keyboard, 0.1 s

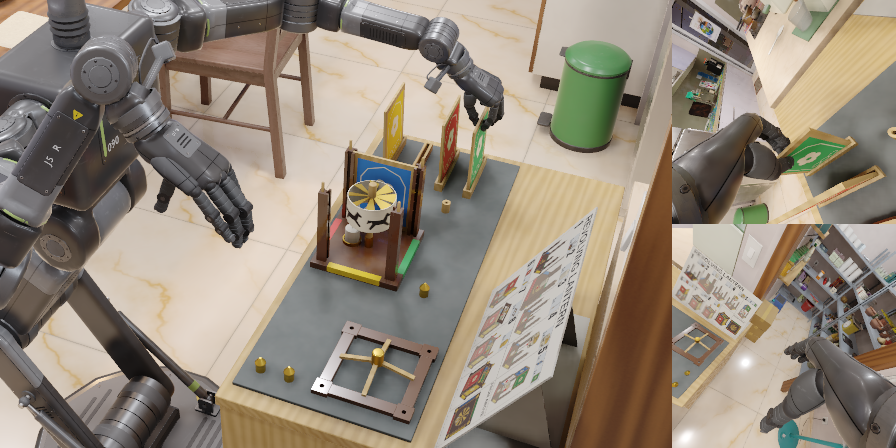R -142 753 912, 0 100 0, 94 0 -35, 96, tips 15 -12 123, 21 106 124, 4 106 125, -13 107 122, -28 104 102. L 349 1115 1691, 9 97 24, -93 0 36, 1, tips 15 -39 125, 24 -56 126, 7 -56 126, -10 -40 63, -21 -39 58. Base. Camera 2119, 2 64 77, 100 -3 0

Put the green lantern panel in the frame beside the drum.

L> r5 x1
